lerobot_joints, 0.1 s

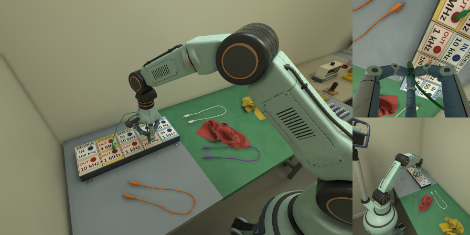R joints -1 38 78 4 60 32, 562 25 119, -6 7 -100, 83 -54 -9, 7, tips 0 -15 132, 13 7 132, -4 1 131. Torso joints 273. Base. Camera 182 381 671, 43 -62 -66, -82 -58 1
{"j1.pos": -0.8, "j2.pos": 38.2, "j3.pos": 77.6, "j4.pos": 4.4, "j5.pos": 59.9, "j6.pos": 31.6, "grip.pos": 5, "thumb_x.pos": 0.0, "thumb_y.pos": -15.1, "thumb_z.pos": 131.8, "index_x.pos": 13.3, "index_y.pos": 7.0, "index_z.pos": 131.7, "middle_x.pos": -3.9, "middle_y.pos": 1.4, "middle_z.pos": 131.3, "t1.pos": 273.2, "forward.pos": 0.0, "left.pos": 0.0, "turn_left.pos": 0.0}

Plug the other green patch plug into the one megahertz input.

{"j1.pos": 0.2, "j2.pos": 39.1, "j3.pos": 73.5, "j4.pos": -4.0, "j5.pos": 54.2, "j6.pos": 27.1, "grip.pos": 0, "thumb_x.pos": 0.0, "thumb_y.pos": -7.2, "thumb_z.pos": 126.7, "index_x.pos": 0.3, "index_y.pos": -0.1, "index_z.pos": 121.7, "middle_x.pos": 8.1, "middle_y.pos": -3.6, "middle_z.pos": 121.3, "t1.pos": 273.2, "forward.pos": 0.0, "left.pos": 0.0, "turn_left.pos": 0.0}
